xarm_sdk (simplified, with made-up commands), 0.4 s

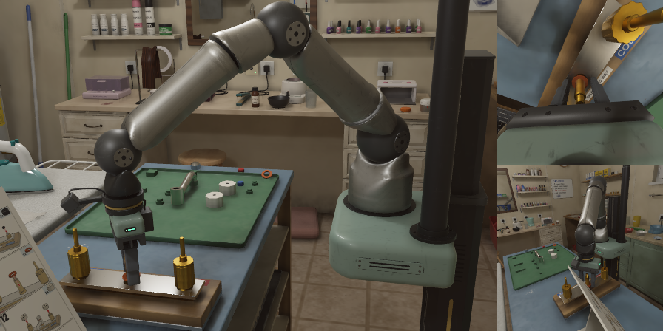R 465 427 67, 0 0 -100, 57 -82 0, 41. Base. Camera 48 1176 538, 24 -92 -32, -97 -24 -3
arm.set_servo_cartesian([465.2, 426.7, 66.8, 180.0, -0.2, 34.9])
arm.set_gripper_position(318)
base.move(0.0, 0.0, 0.0)

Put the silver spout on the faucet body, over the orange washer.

arm.set_servo_cartesian([465.8, 426.9, 102.8, 180.0, -0.2, 34.9])
base.move(0.0, 0.1, 0.0)
